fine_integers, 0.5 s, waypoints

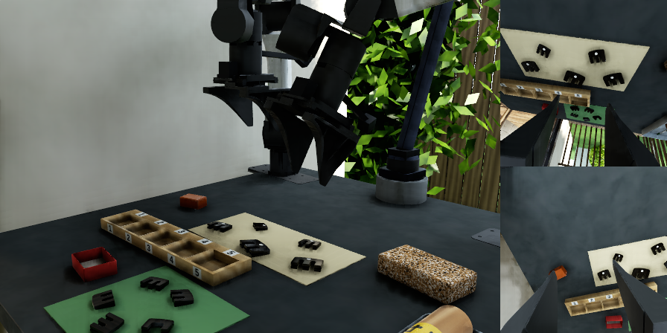R 258 -124 166, 1 0 -100, -7 100 0, 75. L 316 62 118, 47 -9 -88, 6 100 -7, 62. Camera 815 572 300, -58 -78 -24, -80 60 -1
25804,-12447,16560,-1033,31309,-32,7500,31568,6161,11754,577,26457,-1187,6200

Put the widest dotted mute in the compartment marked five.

25791,-14471,16879,-1089,31278,-11,7500,35454,3447,8282,1464,23736,-1655,6200
